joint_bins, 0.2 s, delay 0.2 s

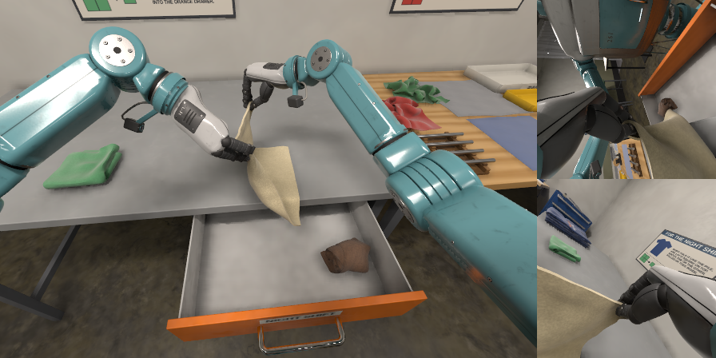R joints 80 7 -34 56 67 -56 -30, 732 -14 984, 29 37 -88, 55 70 47, 0, tips 15 38 124, 21 49 125, 4 45 125. L joints 90 27 -63 84 121 -77 -112, 522 2 997, 31 -61 -72, 88 47 -2, 0, tips 16 -41 124, 22 -50 126, 4 -43 123. Torso joints 211. Base. Head -6 46. Camera 190 -8 1265, 69 -7 -72, -10 -99 0

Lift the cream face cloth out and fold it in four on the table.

124 123 125 125 122 137 130 0 128 128 128 128 128 128 128 128 128 121 136 130 132 126 128 120 0 128 128 128 128 128 128 128 128 128 128 128 128 128 128 128
